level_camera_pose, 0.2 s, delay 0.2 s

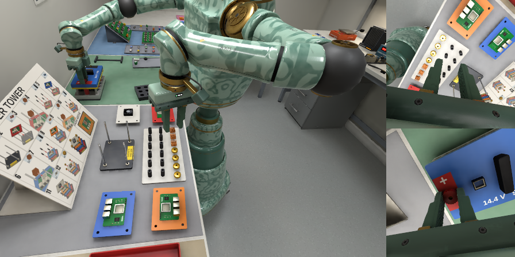R -466 521 898, 0 100 1, 3 -1 100, 22. L -21 363 429, 0 100 1, -87 0 -49, 28. Base. Camera 1488, 6 65 76, 100 -9 0
R383630474500600501503499600022 L495591357500600501413500451028 B500500500

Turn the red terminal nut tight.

R383630474500600501580500559017
